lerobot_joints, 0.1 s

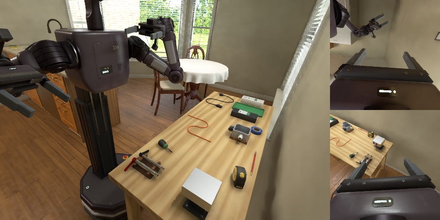R joints 121 132 -74 143 -71 26 -100, 347 -365 1165, 77 33 -55, 49 -86 17, 110. L joints 50 28 9 144 -81 17 -67, 307 19 1311, 15 -98 -12, 98 16 -10, 110. Torso joints 721. Camera 782 -493 1352, -48 73 -48, 82 57 4
{"right_j1.pos": 120.7, "right_j2.pos": 132.2, "right_j3.pos": -74.2, "right_j4.pos": 142.6, "right_j5.pos": -71.3, "right_j6.pos": 26.2, "right_j7.pos": -100.2, "right_grip.pos": 100, "left_j1.pos": 50.0, "left_j2.pos": 27.9, "left_j3.pos": 9.4, "left_j4.pos": 144.0, "left_j5.pos": -81.2, "left_j6.pos": 17.1, "left_j7.pos": -67.0, "left_grip.pos": 100, "t1.pos": 720.9}

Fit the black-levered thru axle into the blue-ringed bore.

{"right_j1.pos": 120.6, "right_j2.pos": 132.1, "right_j3.pos": -74.2, "right_j4.pos": 142.5, "right_j5.pos": -71.3, "right_j6.pos": 26.2, "right_j7.pos": -100.1, "right_grip.pos": 100, "left_j1.pos": 49.9, "left_j2.pos": 27.9, "left_j3.pos": 9.5, "left_j4.pos": 144.1, "left_j5.pos": -81.2, "left_j6.pos": 17.1, "left_j7.pos": -66.9, "left_grip.pos": 100, "t1.pos": 720.9}
